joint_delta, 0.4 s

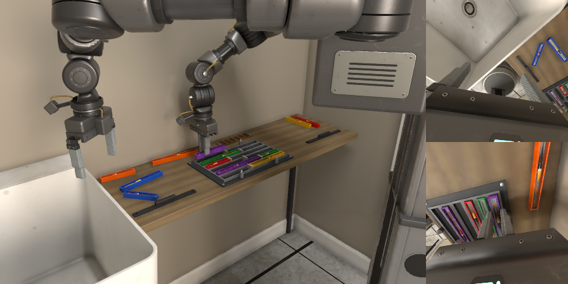R joints 71 32 -110 75 -58 -9 -102, 522 -306 47, -1 -2 -100, 83 -56 0, 17. L joints 92 15 -112 71 -70 9 147, 608 177 225, 0 0 -100, 0 -100 0, 110. Torso joints 845. Base. Camera 100 782 597, 31 -86 -41, -94 -33 -2

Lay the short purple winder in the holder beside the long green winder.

R496497499493505500497493 B500500500
